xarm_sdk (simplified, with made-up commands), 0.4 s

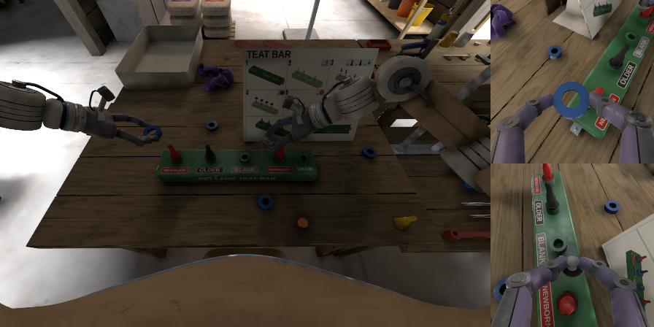R 438 -63 135, 15 68 -72, 98 -21 0, 11, tips 0 -13 146, 0 14 146. L 443 269 161, 41 -55 -72, -80 -59 0, 40, tips 0 28 146, 0 -29 146. Base. Head 0 57. Camera 91 1 543, 54 0 -84, 0 -100 0
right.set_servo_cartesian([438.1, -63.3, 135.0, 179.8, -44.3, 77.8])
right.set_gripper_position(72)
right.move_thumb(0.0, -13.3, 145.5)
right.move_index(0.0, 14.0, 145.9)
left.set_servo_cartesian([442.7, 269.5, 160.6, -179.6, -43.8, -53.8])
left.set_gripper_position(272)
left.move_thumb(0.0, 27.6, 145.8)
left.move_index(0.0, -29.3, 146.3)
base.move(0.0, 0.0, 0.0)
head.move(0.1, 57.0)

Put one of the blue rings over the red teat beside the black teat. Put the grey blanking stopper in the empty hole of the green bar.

right.set_servo_cartesian([418.0, -32.6, 114.9, 179.8, -44.1, 80.2])
right.set_gripper_position(0)
right.move_thumb(0.0, -4.7, 142.3)
right.move_index(0.0, 1.6, 141.0)
left.set_servo_cartesian([419.9, 229.5, 156.3, -180.3, -43.8, -61.6])
left.set_gripper_position(174)
left.move_thumb(0.0, 17.6, 143.3)
left.move_index(0.0, -14.5, 143.0)
head.move(0.0, 56.9)
